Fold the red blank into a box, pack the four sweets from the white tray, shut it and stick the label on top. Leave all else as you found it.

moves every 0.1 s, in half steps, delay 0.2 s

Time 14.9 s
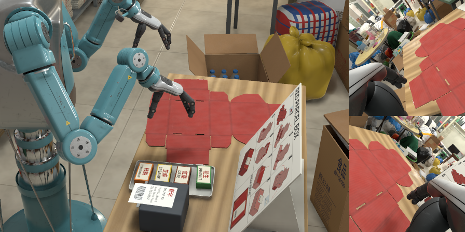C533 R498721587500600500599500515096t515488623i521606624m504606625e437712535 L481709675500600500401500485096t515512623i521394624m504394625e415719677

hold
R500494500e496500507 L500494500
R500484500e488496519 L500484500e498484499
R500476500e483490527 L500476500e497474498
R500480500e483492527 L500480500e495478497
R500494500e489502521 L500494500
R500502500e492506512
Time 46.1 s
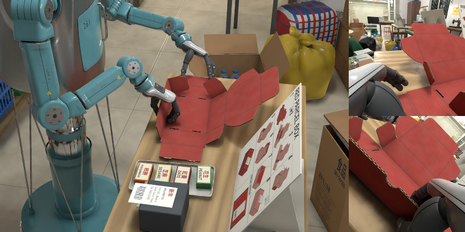C533 R493749623501600500600499492001t517544619i520558622m504561622e410717584 L523744688492570429401504515096t515509624i521398625m504397625e440704760

Rt501514494i500486495m500495499 L523500553488500497500
Rt501513495i499488496m500496500 L524500551488502497500i500497499
Rt500508498i499492498m500498501 L521498544488502497500
Rt500503500i500495499m500500501 L513498525492500497500
Rt499499501i500498500m500501501
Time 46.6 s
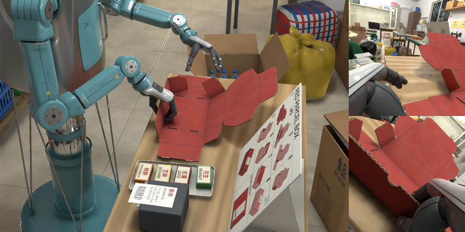C533 R492748624501600500600499491000t517543620i521557623m504557623e409717584 L530744702494561421402510515096t515511623i521396625m504394625e441703761

Rt499497501i500499500m500502501
Rt500502499i500496499m501500500
Rt501513494i500490496m501496498
Rt503522489i499485493m501493496
R499500502m500494497
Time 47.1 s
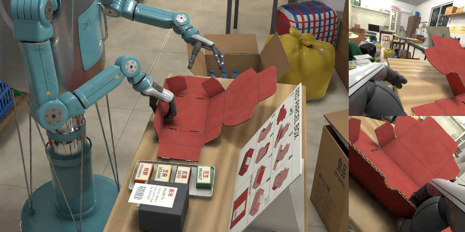C533 R492748624500600500600500491002t516541622i521557624m504558624e409717584 L531743704495560420402511514096t515511623i521395625m504394625e441703760

R498498503501502503500t502522490i499484493m500494498 L501502503
R496486507501502506500 L501510506500502500500
R494474510502504508500i500483493m500494498 L501516506500504500500
R492468512501504510500t503522489i499482492m500493497e530498505 L501518506500506500500
R491468513501504510500e539494494 L503516507500506500500
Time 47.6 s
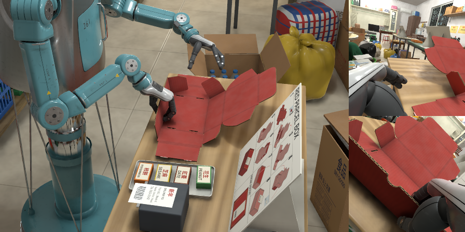C533 R491746625498600500599502490000t516544621i521556624m505556624e411717586 L531745704494560420402511515096t515511623i521395625m504394625e442704759

R492468512501504510500e540492492 L503516507500504500500
R494474510501504510500e531496503 L500516504500504500500
R496484507 L501510503
L500504496
L495500478
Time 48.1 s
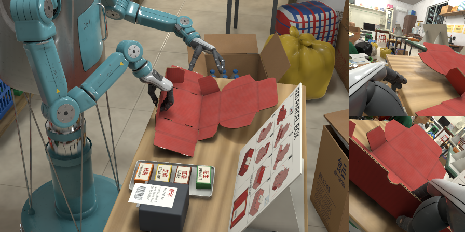C533 R489738628490599501598510486000t518543622i525555624m504556624e419716586 L531749706491559420403511520096t515511623i521395625m504394625e444705757

Rt502523488i495482491m500493497 L490500460
L490500453
R500506500501500498500 L492500460
R497524501500500493500i503483492 L496500476
R492540505499500487500 Lt503500500
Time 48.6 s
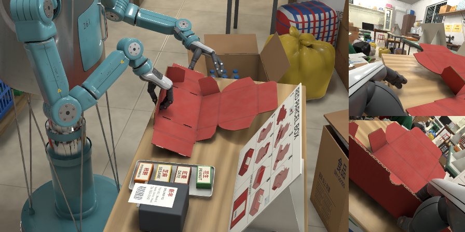C533 R489738628490599501598510486000t514543621i516555624m504556624e418716586 L530749698491560420403511520096t513511623i521395625m504394625e443706755

R492548502497500486500
R494544501498500489500 Lt502501500
R497526501500500493500 L500500500t502501500
hold
Ri500482491m501494498
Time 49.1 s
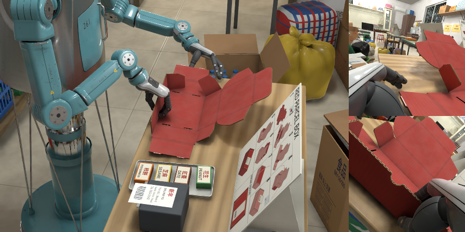C533 R488748628500600500599500486000t516543621i520556624m504556624e410717583 L529749696490560420403511520096t515512623i521395625m504394625e443706755

hold
hold
Lt500499500
R498500499
L497500501
hold
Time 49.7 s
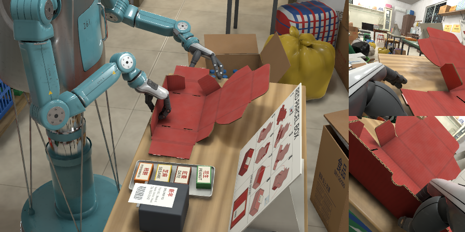C533 R487748628500600500599500486000t515543621i517555624m505556624e410717583 L529749696491560420403511520096t516511623i521395625m504394625e443706755

hold
hold
Rt504519491i503484493m500495498 Lt500501500
Rt502508497i501494498m500498499
Rt500499500i499500500m500501500 Lt500500499
Ri498501500
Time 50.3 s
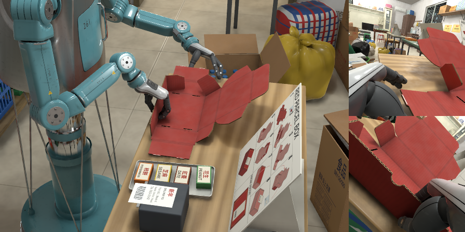C533 R487748628500600500599500486000t516543622i519556624m505556624e410717583 L529749696491560420403511520096t515512623i521395625m504394625e443706755

Rt500499500i499502500m500502500
Rt500499500i499502500m500503500 Lt500500501
Rt500494500i499505500m500506500 Lt501501501
Rt500485501i500511500m500510500 Lt501500501
Rt500486502i501510501m500509501
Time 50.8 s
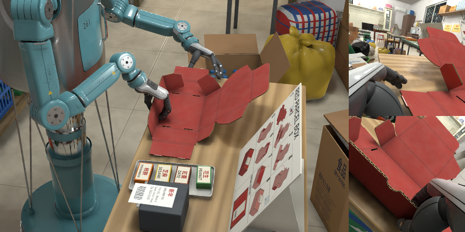C533 R487748628500600500599500486006t515539622i517559624m505560624e410717583 L529749696491560420403511520096t515512623i521395625m504394625e443706755

Rt500490502i503507501 Lt500499500
Rm500502500
Ri503501501
Ri502501500
Lt500501500
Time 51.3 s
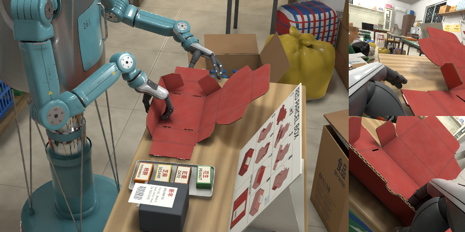C533 R487748628500600500599500486030t515524624i520569625m504569625e410717583 L529749696491560420403511520096t515511623i521395625m504394625e443706755

hold
hold
hold
R513502494500496500500
R523504491500492500500
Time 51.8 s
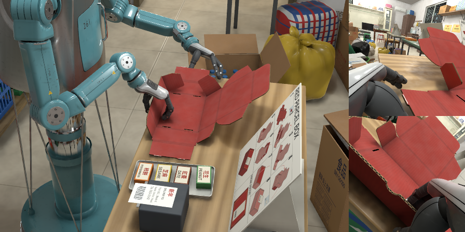C533 R487748628500600500599500486031t515524624i521570625m504569625e410717583 L529749696491560420403511520096t515512623i521395625m504394625e443706755

R520510491500492500500 Lt501499500
R510516495t501499500
R506516499501498506500
R503512499501500510500i500500501
R503510499500500514500m500501501 Lt500501500
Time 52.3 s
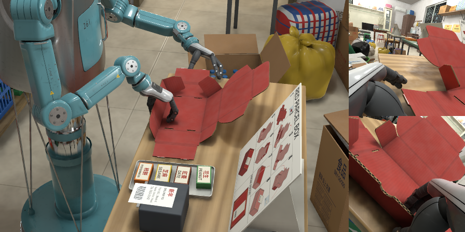C533 R491750627499600501600501491030t515523624i521568624m504569625e413716581 L529749696491560420403511520096t515511623i521395625m504394625e443706755

R500510500501500517500i500503501
R498512499500500514500t500501500
R496512500i501505501m499502501
hold
Ri501506502 Lt501499500
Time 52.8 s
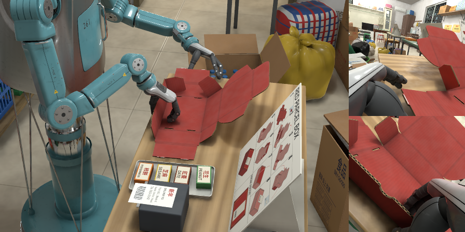C533 R492750627491600501599509491030t515523624i521567625m504569625e416716583 L529749696491560420403511520096t515512623i521395625m504394625e443706755

Rm500502501 L504496498t501500500m500499500
Ri501506502 L516478489494498501500
Ri501507501m500502501 L530460479491498504500t501500500
Rm500502501 L540456471490502512500t501499500
Ri500507501 L541464469490508522500t501498500m500501500
Ri500507502m500502501 L537472469490508531500
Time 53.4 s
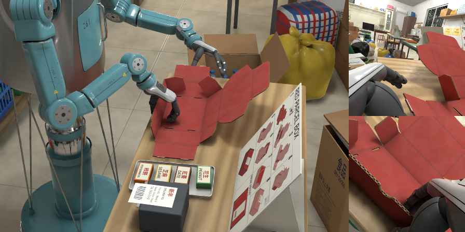C533 R492750627492600501599509491030t515524624i521568625m504570625e416716583 L535741691486554417402506520096t515512623i521395625m504394625e448705754

Ri500508502 L530480472492506535500t501498500
L524486470492504538500
L520488468492504538500t502496501i500501500m500501500
Ri501509501 L519490467494502539500t503496501i500499500m500499500
L515492469495500537500m500499500
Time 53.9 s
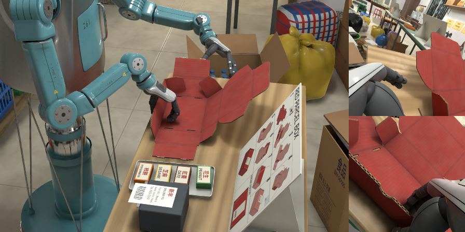C533 R492750627492600501599509491031t515524624i521568626m504570625e416716583 L540736684468540414406479526096t514510623i521396625m504395625e464701749

L508494479498500522500
Ri501509501 Lt502499500
Ri501510501
Rt499500500 L500502500500500500500
hold
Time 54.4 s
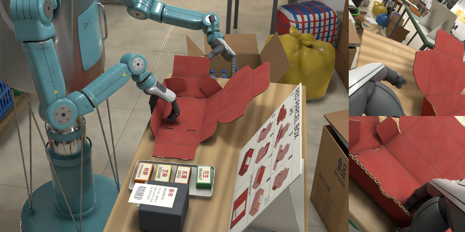C533 R492750627491600501599509491031t515524624i521569625m504570625e416716583 L542735680461532414411464527096t516507623i521396625m504394625e470699746

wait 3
R500514500501500510500 L506500483496512510500
R500514500500500514500 L511498464490524520500t501498501i500501500m500503500
R501516498502500515500i500509502 L504492453490524522500m500502500
R500516500503500518500m500501501 L492490457497516519500t501497501m500503500
R498518499503500518500e524494496 L476484471505502503500
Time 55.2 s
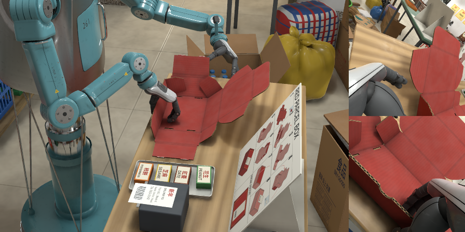C533 R492750627487599501599513491031t515524624i521569625m504570625e419716584 L542734675449524417418458538095t516507623i521399626m504395625e479695736

R498520499501500517500i500511502e524492492 L467478481508492484500t500498500
R496520500e515496495 L457476489507486471500t500499500e428528575
R493520500499500509500t501500500 L454474490505484465500t500497502m500503500
Ri501513502m500503501 L449476491505482465500t500498502i501496498
L448476493506480468500t499499501i501494498m500502500
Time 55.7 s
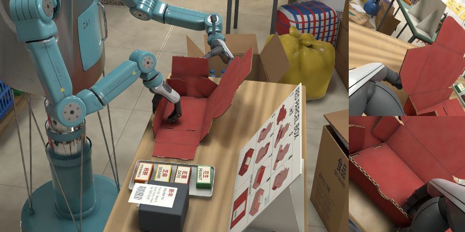C533 R493749627479598503597521491030t515523624i521568625m504569625e423715583 L534729669454532417413464534089t516504624i521401626m504397625e467700748

Ri501513502 L450482492507478474500i500496499
Rt500501500i501513502 L458486488508474479500t500494500i500501500m500502500
Ri501514502 L477492483508470488500t500488501i500507502m500504501
Rm501503501 L498496480507464497500t500487501i500508502m500504500
L511504479506460502500t501489500i500507502m500504500
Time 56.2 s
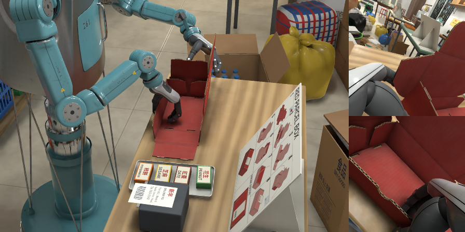C533 R492749627479598504597522491030t516524624i521568625m504570625e423715583 L523725667482547414402485512083t515498626i521400626m504401625e451702758

L516508479506458502500m500503500
Rt499500500m500503501 L515514481509458501500i500504500m500503500
Ri502515502 L514518483513460499500t500496499i500503500m500503500
R496522500i502515501 L509524482516462501500t500497499i500502499m500503500
L502528482519464503500t500497499i500500499m500503500e468522416
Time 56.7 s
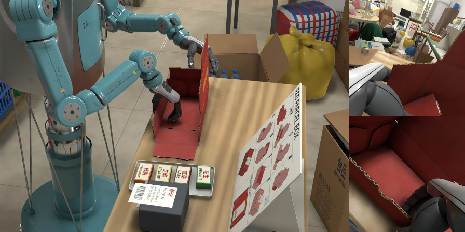C533 R492749627479598504597521491030t515524624i521569625m505570625e423715583 L526726663513552416404486476063t516487626i521411628m504407626e438715738

L494526484519466507500t500501500i500496498m500501500e482512439
Rm499503501 L489522488519468512500t499498499i500499497m500505499e492506452
Rt500499500i501516502 L486522489515472514500t499502499i500497497m500504499e501504458
L486522489515474514500t498507500m500502500e506502464
Rm499503501 L487522491514474516500t498512500i501495498m500499500e513502468
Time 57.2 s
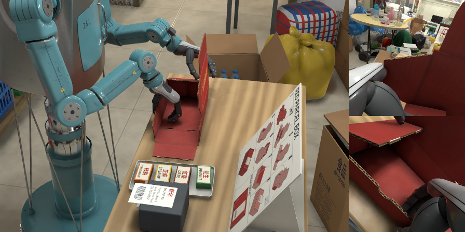C533 R492749627479598503597522491030t515524624i521569625m505570625e424714583 L526730661534565432416488447054t517483625i521416628m504412625e434718723

Ri502516502 L487522491514474516500t497507500i501502499m500503500e519500470
L487526491513476517500t497501499i500498499m500501500e524498473
L487526491514478519500t498491499i500502500m500502500e529496473
Ri502517502 L485528493513478520500t498486499i499505501m500503500e531496474
L484530495515478521500t498484498i500509500m500504499e532494473
